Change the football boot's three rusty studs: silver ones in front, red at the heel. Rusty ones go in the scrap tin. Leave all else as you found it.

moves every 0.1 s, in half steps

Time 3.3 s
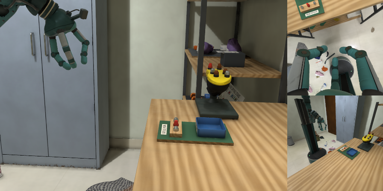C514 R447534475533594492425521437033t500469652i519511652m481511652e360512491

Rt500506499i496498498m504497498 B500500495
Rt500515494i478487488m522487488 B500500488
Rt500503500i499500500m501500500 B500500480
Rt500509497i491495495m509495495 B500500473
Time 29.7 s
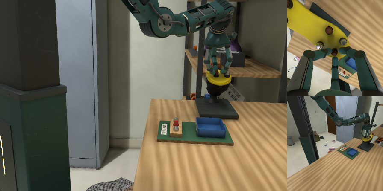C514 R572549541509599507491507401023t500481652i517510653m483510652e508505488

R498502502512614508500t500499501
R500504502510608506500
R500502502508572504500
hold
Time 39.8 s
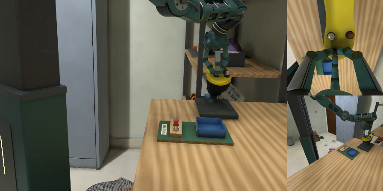C514 R572550541510599507583496445012t500485652i512507652m489507652e522488495

R500498500492426496500m511493494
R498498500496456498500t500508497i491494495m508495496
R498498498498484500500i491494495m508495496
Rm509494495
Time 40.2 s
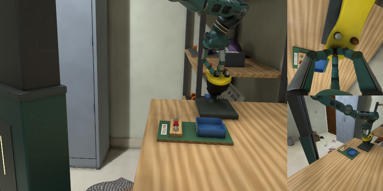C514 R572550541509599507595493470012t500485652i513507652m488507652e527476500

Rm509494495
Rt500508496i489493493m509494495
Rt500506498i493495496m506496497
R500500500500502498500t500501499i498499499m502499499
R500498498t500499500i501500500m499500500
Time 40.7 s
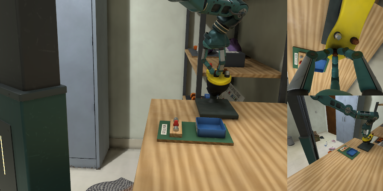C514 R572550541510599506595493469013t500485653i514508653m488507653e527476500

R500498498500504500500t500498500i501501500m499501500
R500498500502514502500t500498500i502501500m498501500
R500498500504546502500t500498500m497502500
R500500500508576504500t500497500i503502500m497502500
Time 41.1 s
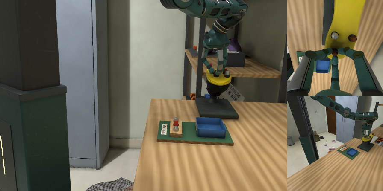C514 R572549541510599506586494450018t500482653i516509653m486508653e525482498

R498500498510596506500i502501500m497502500
R500498500512606506500
R498500500512614508500m498501500
R498500500512616508500
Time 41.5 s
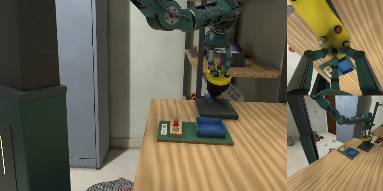C514 R572549541509599506528503404023t500480653i517510653m483510653e515498490

R498500500512616508500
R498500502512616506500
R498500502512614506500
R498502500510612506500
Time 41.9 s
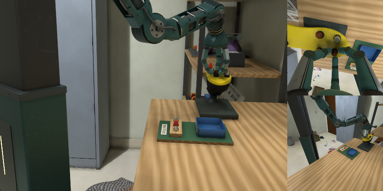C514 R572549541510599507450510414023t500480653i517510653m483510653e503508488

R500502502508584504500
R500500504504540502500
hold
R500500498500500500500
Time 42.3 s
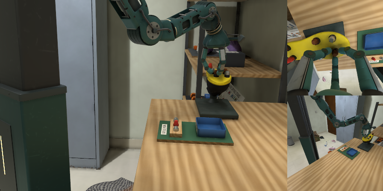C514 R572549541510599507428511432023t500480653i517510653m483510653e500509489

hold
Rt500502500i498499500m501499500
Rt500505500i495497500m504497500
R500502502500498500500t500505500
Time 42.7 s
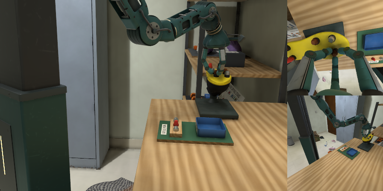C514 R571549541510599507428512432018t500483653i515509653m484509653e500510489

R500502500500496500500t500505500i495497500m505497500
R500502500500494500500t500500499i495497500m505497500
R500502498496466498500t500502499i497499499m502499499
R500504498492424496500t500506497i493496496m507496496
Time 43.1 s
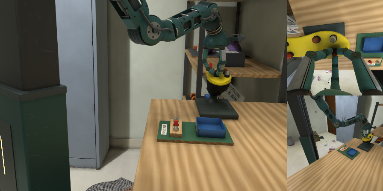C514 R571549541510599507441511420014t500483653i512507654m487508653e501509488

R500502500488394494500t500511495i488493492m511493492
R500500500488384492500t500513494i486492491m513492492
R500500500490382492500i487492492
R500500498490384494500
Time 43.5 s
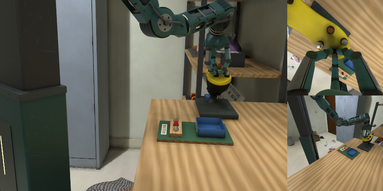C514 R572550541510599507517505402011t500485652i511506653m488507652e509504489

R500500498488384494500i487492492
R500500498488384492500
R498498498490392494500
R500498498490402494500
